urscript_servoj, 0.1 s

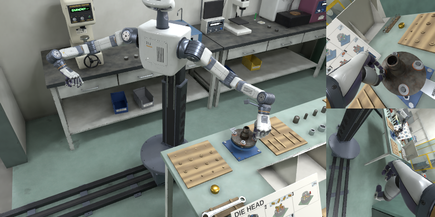R joints 17 66 -5 92 -74 99 76, 439 -421 1018, 24 9 -97, -36 93 0, 22, tips 16 21 107, 17 72 108, 7 44 74, -10 40 66, -22 39 60. L joints -40 27 72 97 70 -71 -26, 168 671 906, 6 -11 -99, -89 -45 0, 3, tips 16 -35 123, 15 -62 124, 7 -44 69, -10 -40 62, -21 -40 56. Torso joints 775. Base. Camera 1307 774 1906, -67 -41 -61, -52 85 -1
servoj([0.2977, 1.1441, -0.0878, 1.6072, -1.2867, 1.7325, 1.3301]) # right
rq_move(197) # right
set_thumb([0.016, 0.021, 0.107]) # right
set_index([0.017, 0.072, 0.108]) # right
set_middle([0.007, 0.044, 0.074]) # right
set_ring([-0.010, 0.040, 0.066]) # right
set_little([-0.022, 0.039, 0.060]) # right
servoj([-0.7041, 0.4643, 1.2540, 1.6881, 1.2210, -1.2435, -0.4597]) # left
rq_move(246) # left
set_thumb([0.016, -0.035, 0.123]) # left
set_index([0.015, -0.062, 0.124]) # left
set_middle([0.007, -0.044, 0.069]) # left
set_ring([-0.010, -0.040, 0.062]) # left
set_little([-0.021, -0.040, 0.056]) # left
set_torso([0.775])
set_base([0.000, 0.000, 0.0000])

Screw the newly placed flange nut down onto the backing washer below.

servoj([0.3009, 1.1425, -0.0903, 1.6044, -1.2880, 1.7337, 1.3293]) # right
rq_move(196) # right
set_thumb([0.016, 0.022, 0.107]) # right
set_index([0.017, 0.073, 0.108]) # right
set_little([-0.021, 0.039, 0.060]) # right
servoj([-0.7126, 0.5098, 1.2496, 1.6224, 1.3178, -1.2873, -0.6201]) # left
rq_move(255) # left
set_thumb([0.021, -0.074, 0.101]) # left
set_index([0.023, -0.024, 0.102]) # left
set_middle([0.007, -0.044, 0.066]) # left
set_ring([-0.010, -0.040, 0.059]) # left
set_little([-0.021, -0.039, 0.054]) # left
set_base([0.000, 0.000, -0.0004])
